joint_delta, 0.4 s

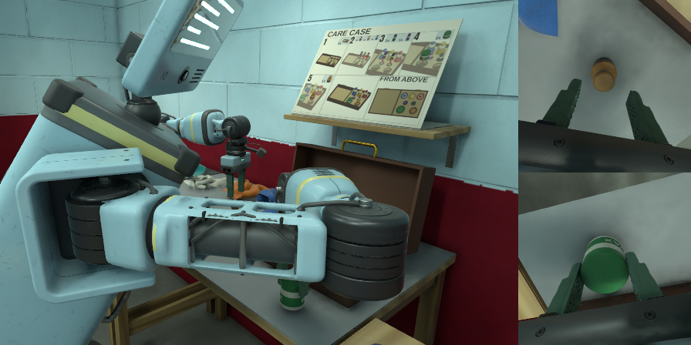R joints 124 39 -96 123 -91 85 -119, 413 -136 54, 0 0 -100, -38 92 0, 50. L joints 122 73 -83 121 -86 96 2, 426 349 112, 0 0 -100, -73 -68 0, 56. Torso joints 348. Base. Camera 104 -770 477, 33 91 -25, 94 -33 3

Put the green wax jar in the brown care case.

R551485553478579550494495 L500500500499500500500500 B500500500
